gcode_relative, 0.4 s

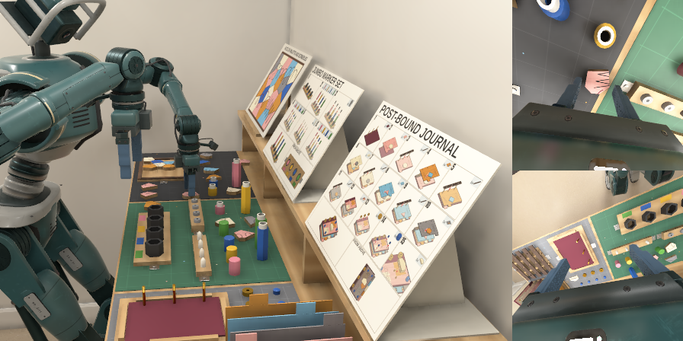R 311 -331 290, 1 0 -100, 0 100 0, 110. L 372 223 31, 0 1 -100, 29 -96 -1, 57. Base. Camera 550 -1457 652, 2 95 -31, 100 -1 2

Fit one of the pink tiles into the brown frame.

T2 G91 G1 X0.2 Y-0.7 Z-8.8
